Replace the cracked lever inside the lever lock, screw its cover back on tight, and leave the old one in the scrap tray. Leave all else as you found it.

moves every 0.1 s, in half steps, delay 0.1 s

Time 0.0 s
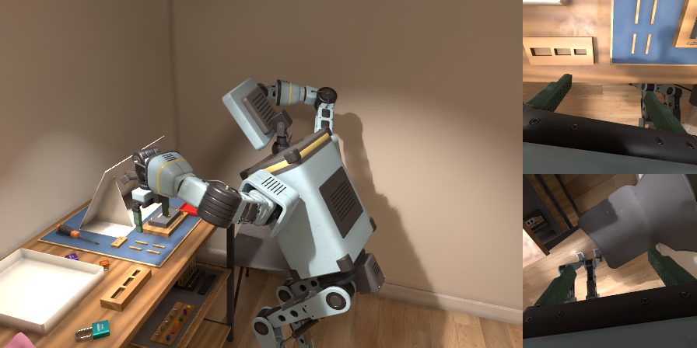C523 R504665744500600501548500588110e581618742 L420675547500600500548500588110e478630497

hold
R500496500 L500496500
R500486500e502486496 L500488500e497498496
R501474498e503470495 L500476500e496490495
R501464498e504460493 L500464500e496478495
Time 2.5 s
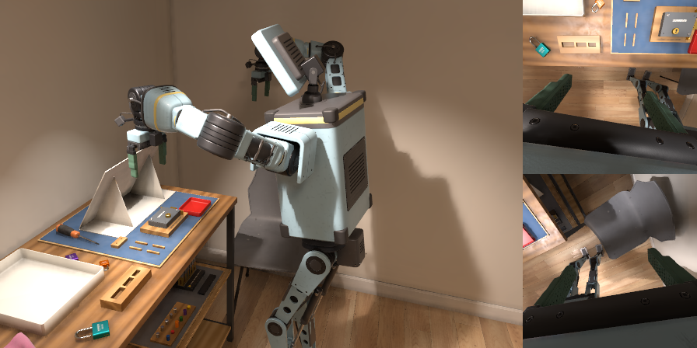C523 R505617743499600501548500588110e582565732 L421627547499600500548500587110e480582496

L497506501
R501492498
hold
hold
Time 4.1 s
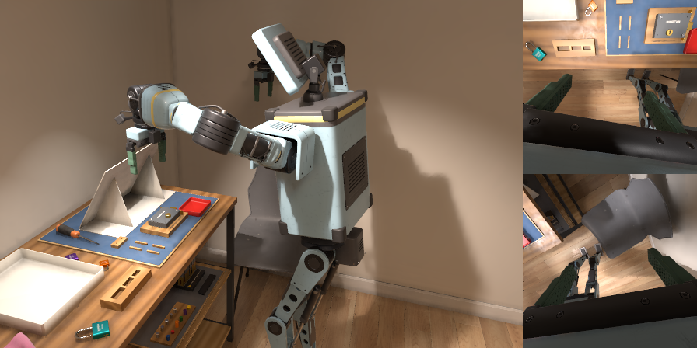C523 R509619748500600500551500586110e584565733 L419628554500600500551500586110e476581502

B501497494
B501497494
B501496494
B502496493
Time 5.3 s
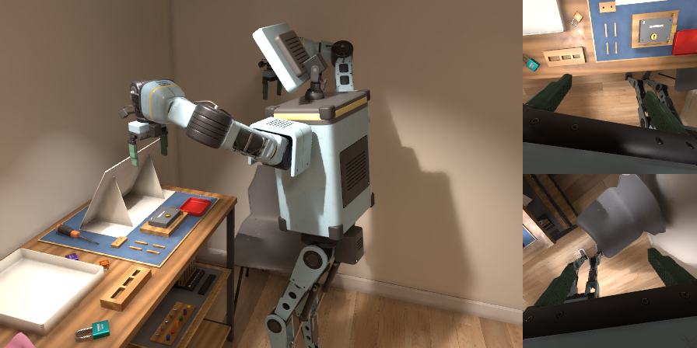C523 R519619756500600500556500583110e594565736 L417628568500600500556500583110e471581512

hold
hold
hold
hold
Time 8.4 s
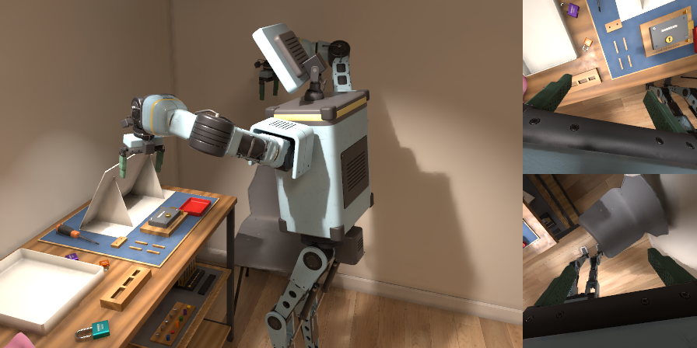C523 R515619752500600501554500584110e590565735 L409639562482598501576513564110e473585506

L481514502488542519500e501510494
L479512502486546520500e504506493
L478512504485550521500e503508495
L480514508483552520500e501512494
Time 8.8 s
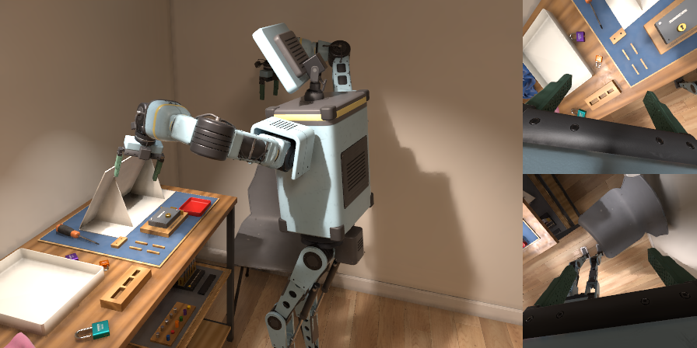C523 R515618753500600501554500584110e590565735 L404642562468595500589530534110e474587504

L480508512479554523500
L483506516477558524500
L484508519474562525500
L485504524473564527500
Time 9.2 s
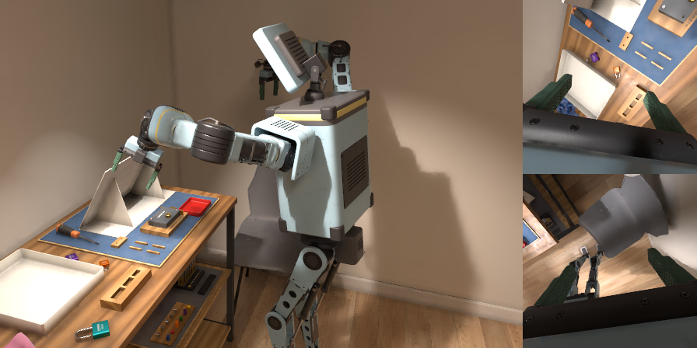C523 R515619753500600500554500584110e590565735 L400644564453588502588547489110e474590503

L487502529472564528500
L492500534470566532500e504514493
L493494539468570535500e505518491
L492484547466572541500e502520492
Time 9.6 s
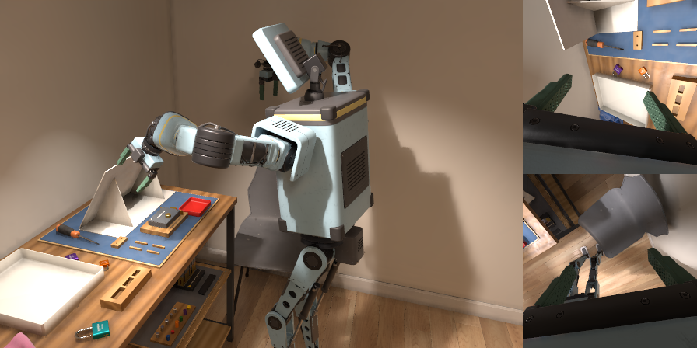C523 R515619753500600501554500584110e590565735 L397645570438578511558555439110e475592501

L488468554468572549500e503524490
L482448561476568560500e507528486
L477424562487562565500e507532486
L479408559493554566500e506536485
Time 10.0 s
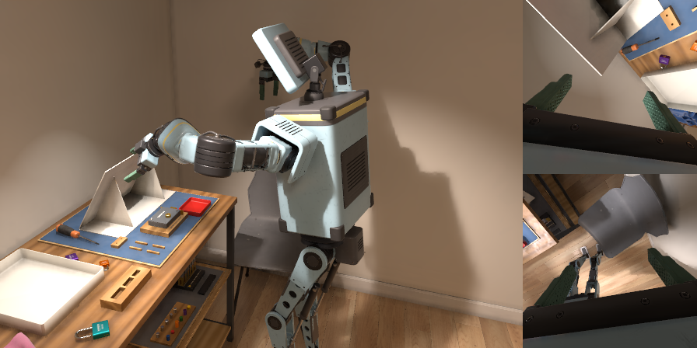C523 R515619753500600500554500584110e590565735 L394638582424556533496546411110e476598498

L488402554495548567500e502538487
L501412555492548568500e494546495
L512432556489548566500e489546499
L520456557485546564500
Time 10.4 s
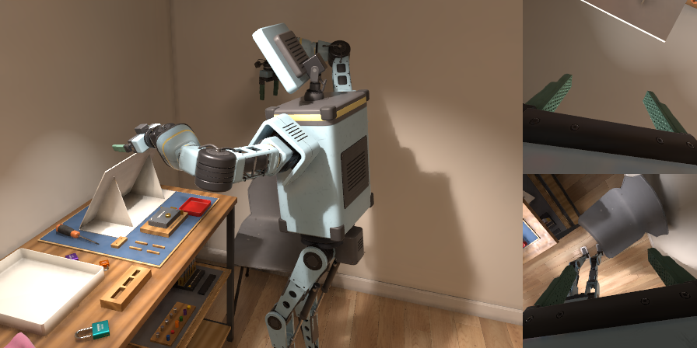C523 R515619753500600500554500584110e590565735 L392618594424520561443523421110e476606496

L528482559479544563500
L536502561475544561500
L542524562472544560500
L547538562470544559500
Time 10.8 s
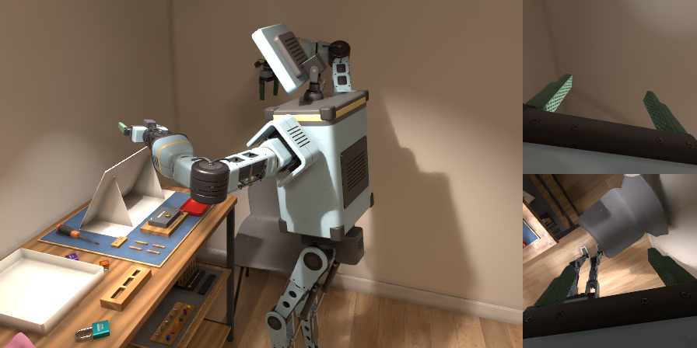C523 R515619753500600501554500584110e590565735 L398613607445500584418478447110e471615498

L550552560468544558500
L555566555467546555500e468526528
L554576548466546554500
L561590547460552560500
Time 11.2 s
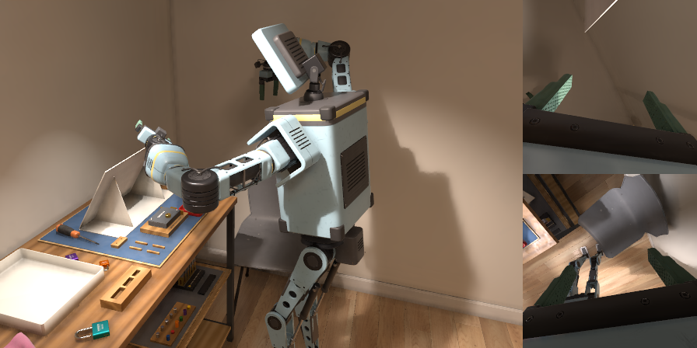C523 R515619753500600501554500584110e590565735 L408624619474505597425436483110e465623503

L554598534461548554500
L544598520461546550500e473512531
L537598510460546547500e471504535
L530594502461544545500e471502535
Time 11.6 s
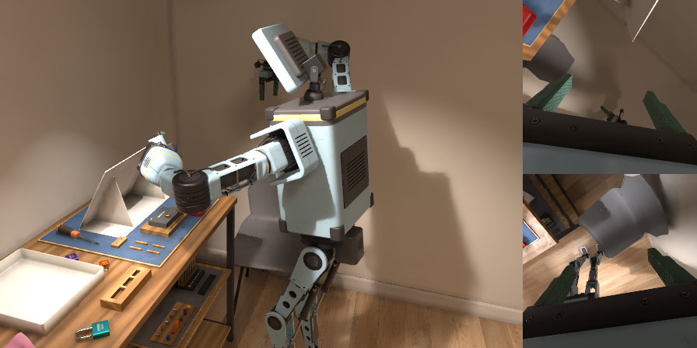C523 R515619753500600500554500584110e590565735 L420645627505530595461413529110e458627510

L522596493460542543500e474502534
L510588485459542540500e474500534
L503578477460540538500e476496533
L498578470460538534500e479496532
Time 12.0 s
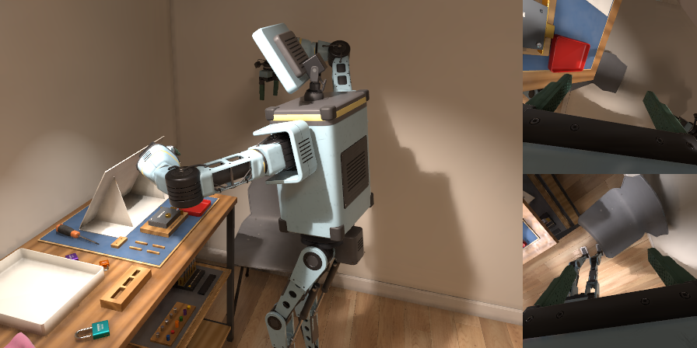C523 R515618753500600501554500584110e590565735 L425665626519561577505421561110e452627518

L488564467463536533500e480492530
L482556464462532530500e483492529
L477550461464528527500e484494528
L473534461467526526500e485488524
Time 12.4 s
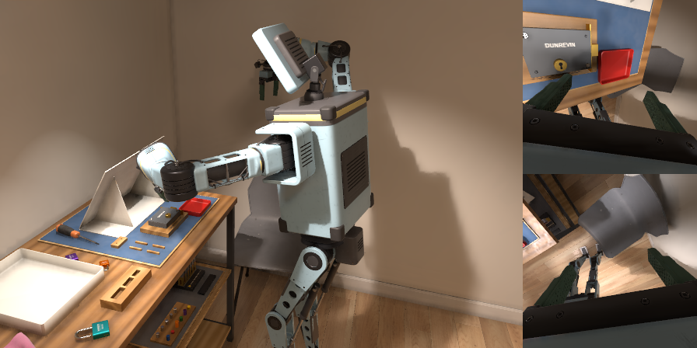C523 R515619753500600500554500584110e590565735 L423681619520585549540447575110e448626525

L475532460467524521500e485492524
L471520465469522520500e488492523
L472514468472520519500e491490522
L475512469474516516500e491490518
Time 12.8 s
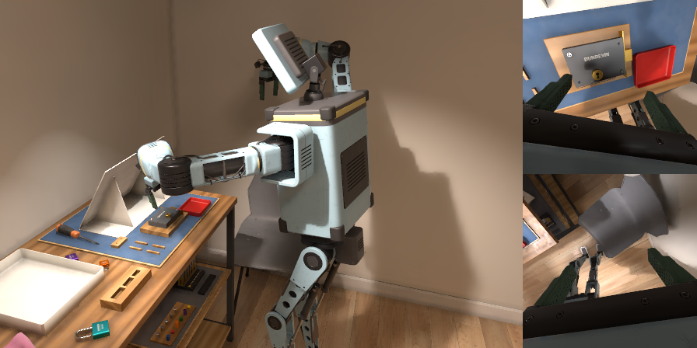C523 R515619753500600501554500584110e590565735 L417688610511596524562474574110e445624530

L477508475478512513500e492492516
L481506477481510511500
L482498482487508509500
L488502487490506506500
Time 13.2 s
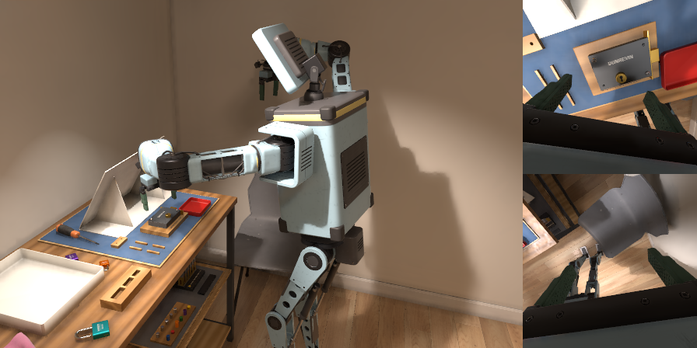C523 R515619753500600501554500584110e590565735 L412689604503600506571493570110e443622533

L491500491493504505500
L494500495495502502500
hold
L500500500500500500500
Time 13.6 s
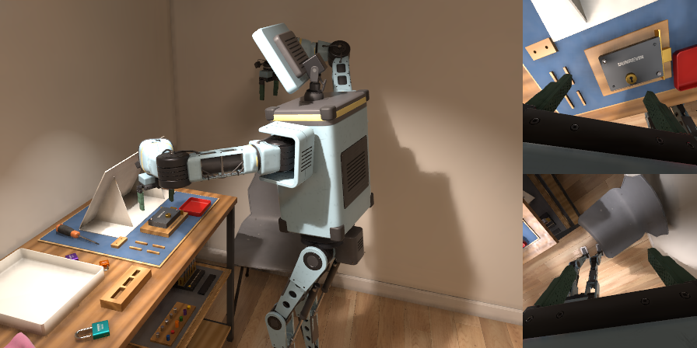C523 R515619753500600500554500584110e590565735 L410690602500600500574500568110e443622534

hold
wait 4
L501500503
hold
hold
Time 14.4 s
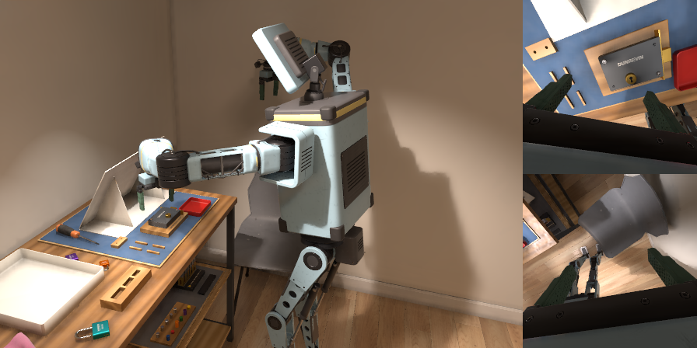C523 R515619753500600501554500584110e590565735 L410690602500600500574500568110e443622534

L498504499500500500489
L496506500500500500468
L493508501
L492510503500502500461
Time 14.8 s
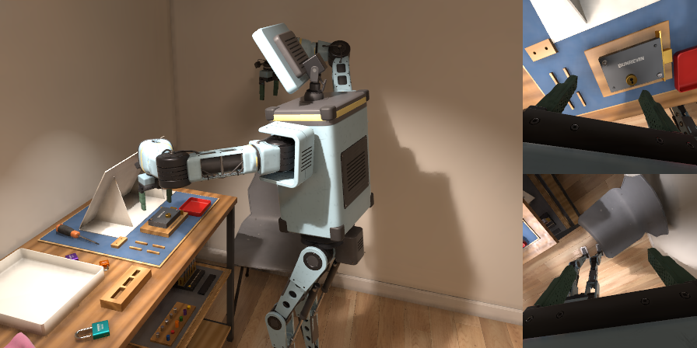C523 R515619753500600501554500584110e590565735 L410691602500600500574500568087e442622535

L492512503
L492514503500500500467
L493514501
L492512503500500500477
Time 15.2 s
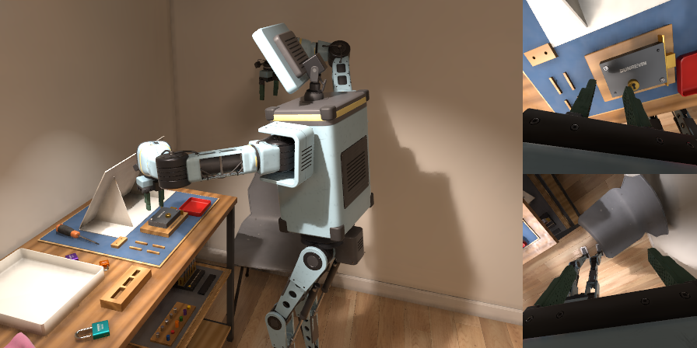C523 R515619753500600501554500584110e590565735 L408693603500600500574500567035e442623536

L490514502
L487518503
L485520503500502500500
L485522503
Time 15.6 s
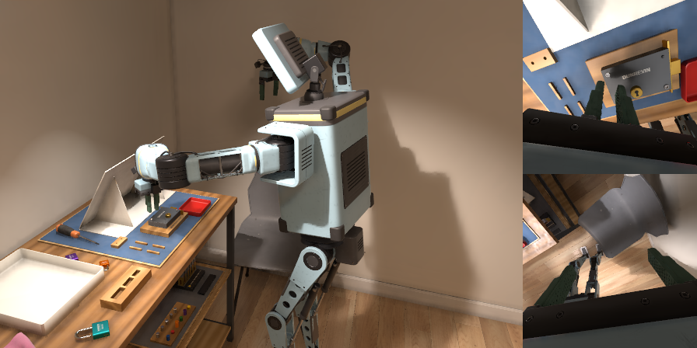C523 R515619753500600501554500584110e590565735 L405697603500600500574500567019e441625538

L490514502
L497504501
hold
hold
L500518500
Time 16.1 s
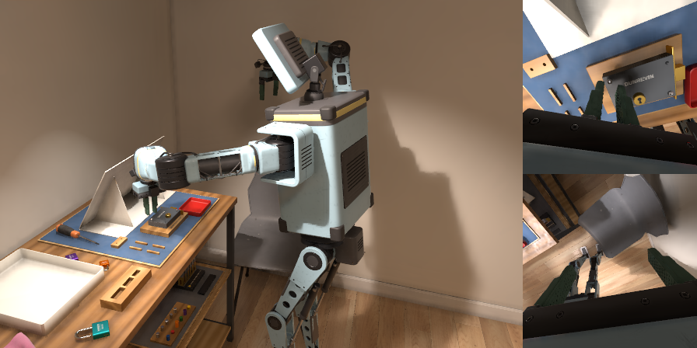C523 R515619753500600501554500584110e590565735 L404699604500600500575500567019e441626539

L500534500
L501534498
L500522500502500501500
L500512500
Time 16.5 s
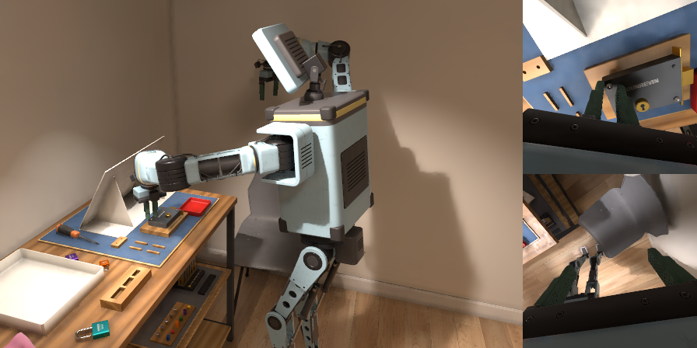C523 R515619753500600500554500584110e590565735 L404705603500600500575500567019e441628540

hold
hold
hold
L500500500500500500481
hold
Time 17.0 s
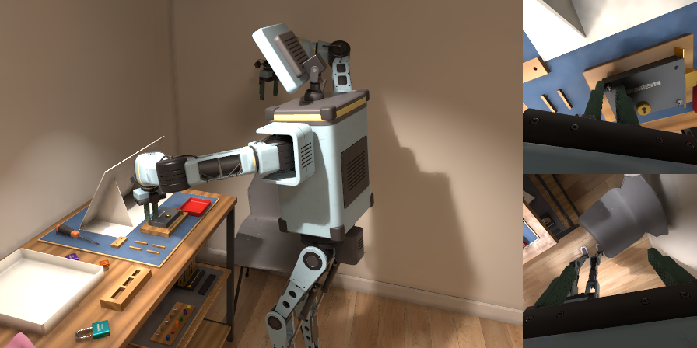C523 R515619753500600500554500584110e590565735 L404706604500600500575500567019e441629540

hold
L502500501500492500500
L500500500500454500500e499494502
L500500500500412500500
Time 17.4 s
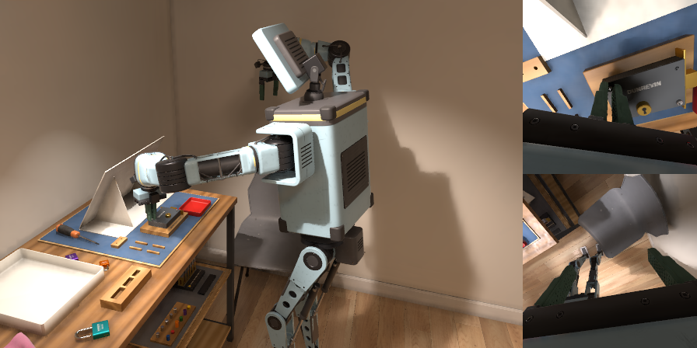C523 R515619753500600500554500584110e590565735 L404706603500600500573500569008e441629540

L500500500502392501500
L500500500502388501500
L500500500503390499500
L500500500503390499500e500498500
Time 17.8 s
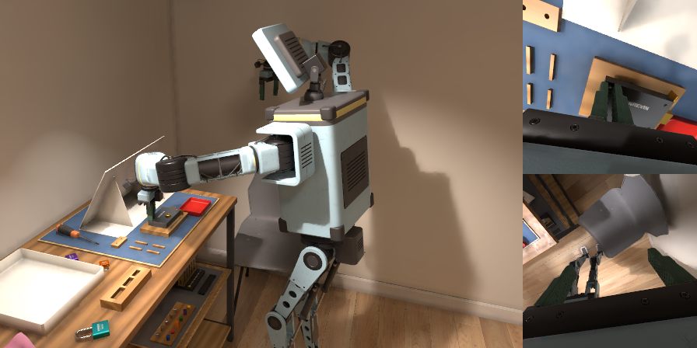C523 R515619753500600501554500584110e590565735 L404706603499600499506501600008e441629540

L500500500502386501500
L500500500502384501500
L500500500502384501500
L500500500503384499500
